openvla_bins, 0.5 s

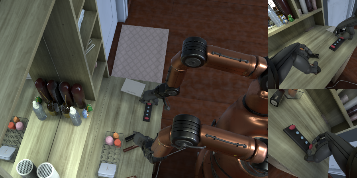R 76 75 1882, 3 49 87, -98 -15 11, 15, tips 14 20 90, 14 59 92, 5 36 63, -8 34 55. L 50 218 1738, 25 3 97, 90 37 -24, 19, tips 13 -17 90, 14 -62 91, 5 -36 62, -9 -34 56. Camera 1693, -3 -49 -87

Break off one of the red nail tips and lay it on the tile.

127 128 129 128 128 128 29 128 132 128 128 124 128 128 128 127 128 128 128 128 128 128 128 128 128 60 128 128 128 128 128 128 128 128 128 128 128 128
